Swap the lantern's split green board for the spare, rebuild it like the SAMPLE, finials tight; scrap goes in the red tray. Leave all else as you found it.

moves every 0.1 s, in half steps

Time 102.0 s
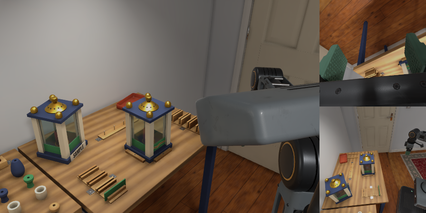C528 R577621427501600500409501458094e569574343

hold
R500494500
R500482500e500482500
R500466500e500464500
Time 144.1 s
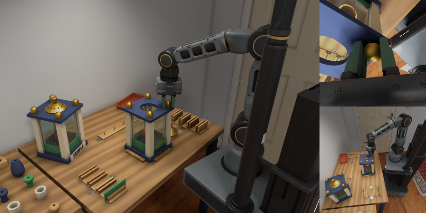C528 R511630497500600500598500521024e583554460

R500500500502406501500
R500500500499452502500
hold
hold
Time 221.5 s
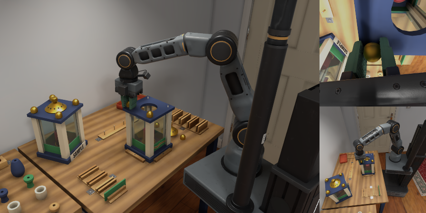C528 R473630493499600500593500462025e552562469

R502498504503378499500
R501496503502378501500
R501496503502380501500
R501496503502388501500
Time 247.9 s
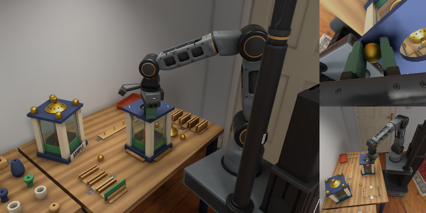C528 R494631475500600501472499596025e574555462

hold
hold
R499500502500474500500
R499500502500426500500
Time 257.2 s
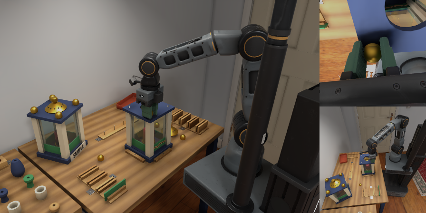C528 R494629476500600500558500581025e574555462

R500500500
R500496500500502500500
R499476497500512500500
R498454489500528500500
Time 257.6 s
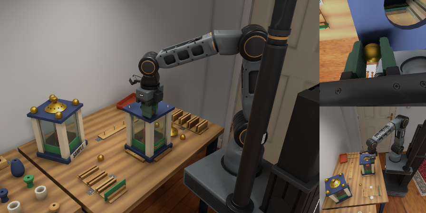C528 R493628475500600500561500579025e574555462

R490452460500562500500
R481468433498592499500
R478512424498608499500
R479558429498616499500
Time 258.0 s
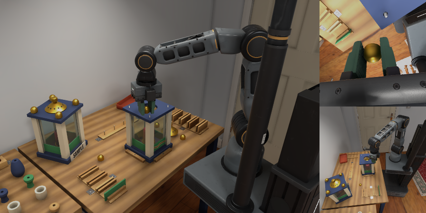C528 R490622464500600501595500531025e573555461

R484590444498618499500
R487600461500618500500
R493606474500618500500
R494610480499616502500
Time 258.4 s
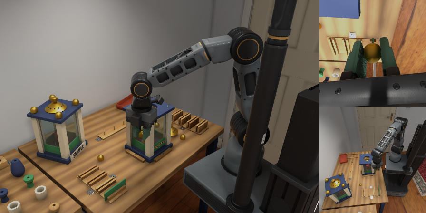C528 R487642454500600501585500447025e564557459

R497616486499600502500
R498620492500578500500
R499616494498544499500
R499606497499516502500
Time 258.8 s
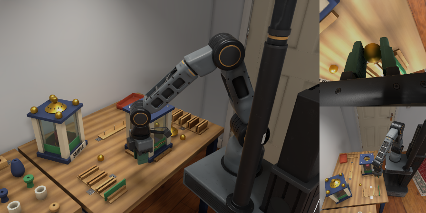C528 R486667452501600500543500410025e550562457

R500582500
R502560501
R502538501
R502526501
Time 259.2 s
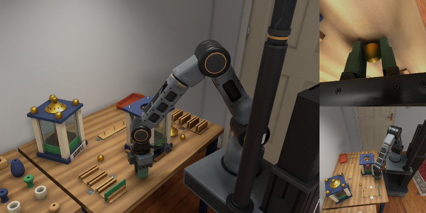C528 R486681452499600500542500409025e542567456

hold
R500504500
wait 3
R500502500501500498515
hold
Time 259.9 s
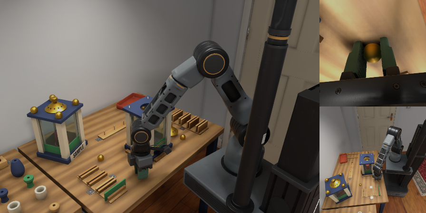C528 R486682452500600500542501409025e541567456

hold
hold
hold
hold
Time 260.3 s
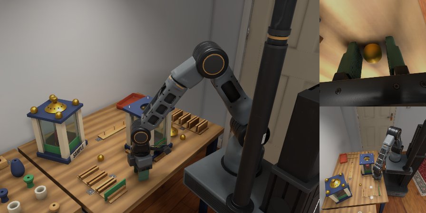C528 R486682452500600501542501409040e541567456

R500494500
R500466500499498502500
R502432501499492502522
R502400504500480500500
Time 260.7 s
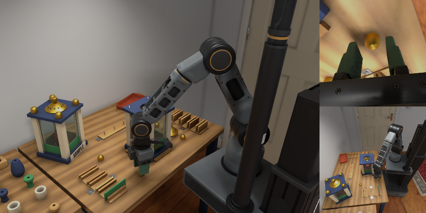C528 R487673452499600500546501411040e546564457

R501384506500470500500
R504376512500466500500
R509374520501464498500
R511376531501462498500
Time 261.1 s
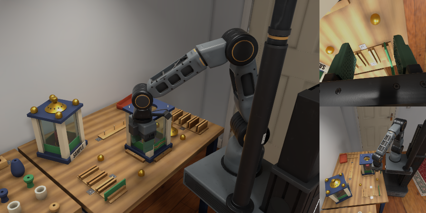C528 R488646455499600501567501426062e561558459

R514380540500464500500
R522388555498476499500
R528398568501488498500
R533416588501496498500
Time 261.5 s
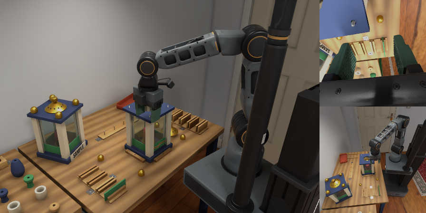C528 R493623467499600500577501437062e575555461

R539438602
R542472608
R541500605
R531524582
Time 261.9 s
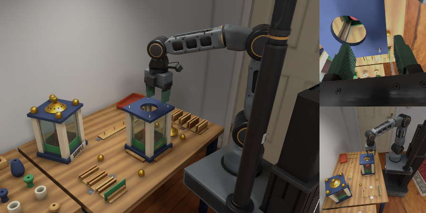C528 R502618489500600500577500436062e581554461

R520534551
R508526524
R503510509
hold
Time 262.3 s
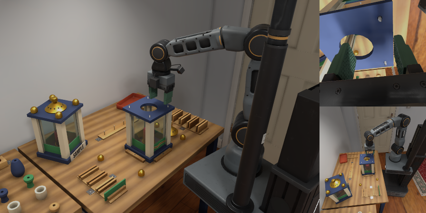C528 R504623493500600500577500437062e580554462

hold
R498518482
R495536463
R496544462
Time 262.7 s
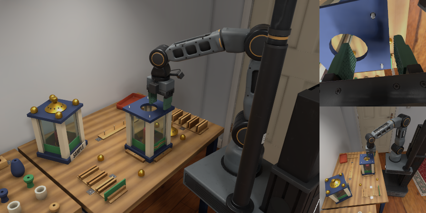C528 R503628489500600500577500437062e580554462

R497544472
R497540486
R499532494
R500518500
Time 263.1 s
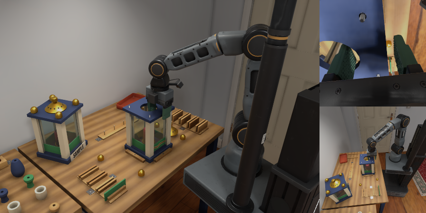C528 R502635486500600500577500437062e578555462

hold
hold
R500500500500500500460
R500500500500500500460
R500500500500500500460
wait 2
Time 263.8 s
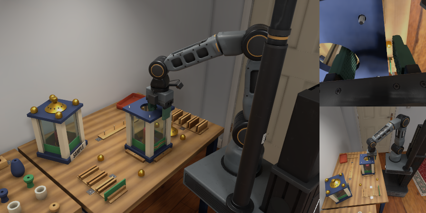C528 R502636486500600500577500437054e578555462

R500500500500500500460
R500500500500500500460
R502500501500500500490
R502500501500500500490
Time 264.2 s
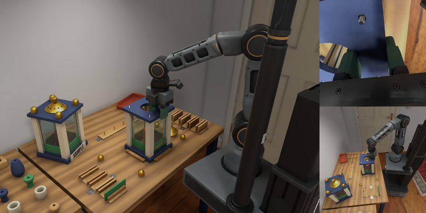C528 R503636486500600500577500437039e578555462

R500500500500500500490
hold
hold
hold
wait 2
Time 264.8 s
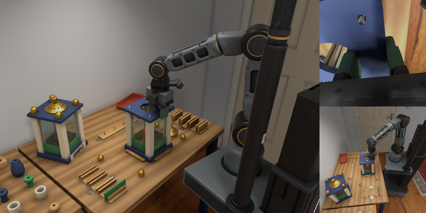C528 R503636486500600500577500437039e578555462

R500480500
R500458500
R502448504
R501452513
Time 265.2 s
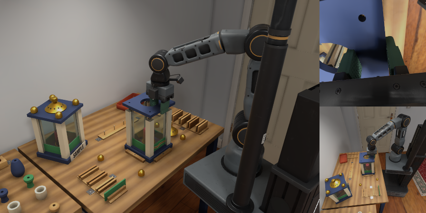C528 R503629486500600500577500436039e580554461

R502462544
R506474575
R509488596
R509498604502500501500
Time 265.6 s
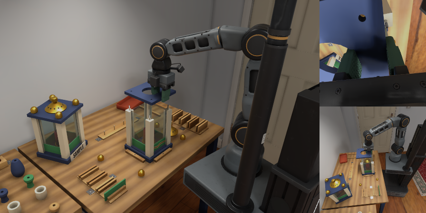C528 R504623500500600499577499437039e578555463

R508508605
R510514606
R510520606
R509524604
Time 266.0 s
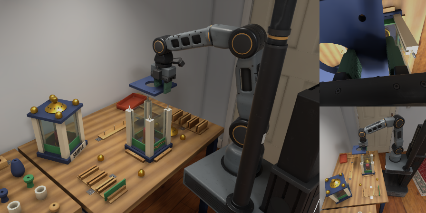C528 R506625522500600499577499437039e570556471

R509532601
R509538601
R508544598
R507552593
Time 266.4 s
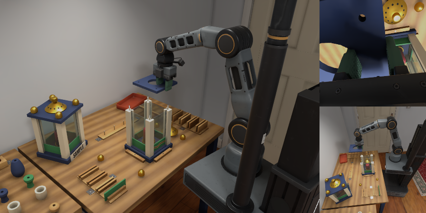C528 R508633543500600499577499437039e563561483

R507560588
R506568583
R507576574
R506584564
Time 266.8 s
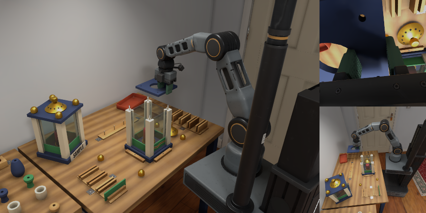C528 R510647561500600499577499437039e557569497

R504592553
R502596542502502501500
R501596527
R500592514
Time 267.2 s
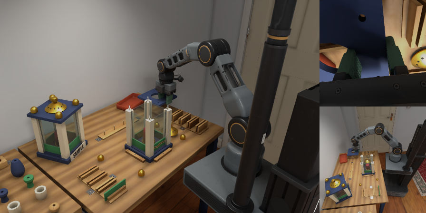C528 R511667570500600499577499436039e552578507

R500576507
R499556502
R500536500502500501500
R500522500
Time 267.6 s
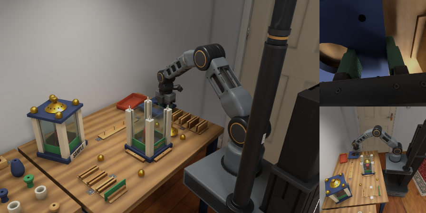C528 R511680571500600500577500436039e550584511

R500510500
hold
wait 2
R500500500500500500521
hold
